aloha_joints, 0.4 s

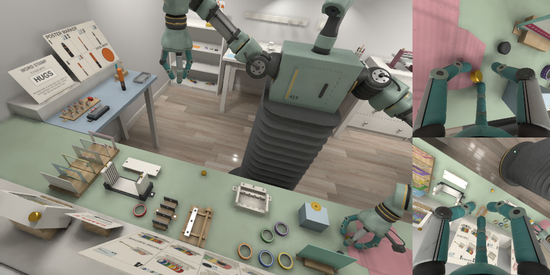R joints 7 126 7 103 -91 116 66, 322 -467 439, 0 0 -100, 0 100 0, 26, tips 0 -21 147, 18 10 146, -18 10 146. L joints 59 58 -82 110 -134 66 -7, 483 253 23, 27 -26 -93, 68 -63 37, 44, tips 0 30 147, 26 -15 146, -26 -15 146. Torso joints 416. Base. Camera 893 -221 742, -71 -16 -68, -28 96 6
[1.029, 1.015, -1.431, 1.913, -2.341, 1.155, -0.116, 0.31, 0.000, 0.030, 0.147, 0.026, -0.015, 0.146, -0.026, -0.015, 0.146, 0.115, 2.191, 0.116, 1.792, -1.583, 2.018, 1.148, 0.18, 0.000, -0.021, 0.147, 0.018, 0.010, 0.146, -0.018, 0.010, 0.146, 0.416, 0.000, 0.000, 0.000]

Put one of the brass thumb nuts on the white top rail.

[1.025, 1.010, -1.432, 1.903, -2.340, 1.149, -0.119, 0.31, 0.000, 0.030, 0.147, 0.026, -0.015, 0.147, -0.026, -0.015, 0.147, 0.113, 2.191, 0.117, 1.792, -1.583, 2.017, 1.148, 0.18, 0.000, -0.021, 0.146, 0.018, 0.011, 0.146, -0.018, 0.011, 0.146, 0.416, 0.000, 0.000, 0.000]
